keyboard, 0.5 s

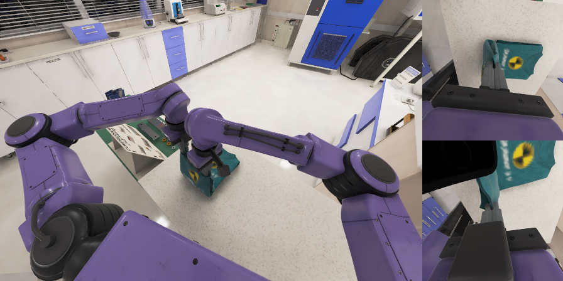R -17 432 232, -1 100 0, 73 1 68, 5. L -105 432 326, -1 100 -1, 73 1 68, 4. Base. Head 22 50. Camera 638, 0 77 64, 100 0 0

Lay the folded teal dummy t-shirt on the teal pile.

R> d25 f5 w28 k2 q2 j2 x5 L> d22 f6 w25 k2 q2 j2 x4
